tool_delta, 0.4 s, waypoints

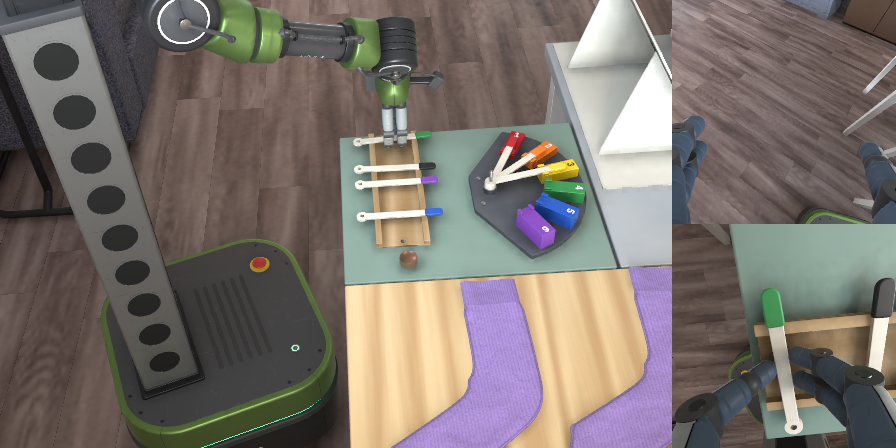R 33 978 1175, 0 100 -4, 2 -4 -100, 11, tips 0 -15 146, 12 12 147, -12 14 146. L -242 789 1700, 60 71 36, 51 0 -86, 126, tips 0 75 145, 12 -74 147, -12 -74 147. Base. Camera 1780, -5 71 70, 100 7 0

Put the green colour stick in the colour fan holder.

R503501493500500500497t500499499i500499500m500493500 L500500500 B500500500
